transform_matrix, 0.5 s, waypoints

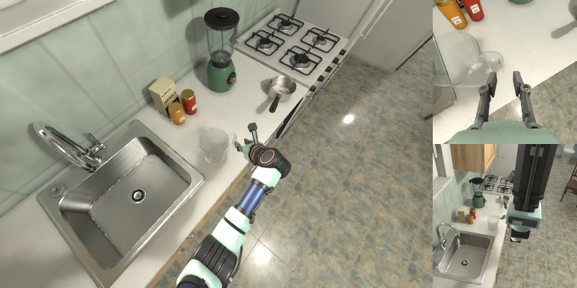R 578 185 1039, 32 63 -71, 88 -48 -3, 33. Base. Camera 248 41 1701, 35 30 -89, 65 -76 0
matrix: 0.359 0.878 0.317 0.578 0.609 -0.478 0.633 0.185 0.707 -0.034 -0.706 1.039; gripper: 0.033
base: 0.000 0.000 0.000

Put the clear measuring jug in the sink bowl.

matrix: 0.340 0.891 0.302 0.592 0.622 -0.454 0.638 0.232 0.705 -0.030 -0.708 0.997; gripper: 0.028
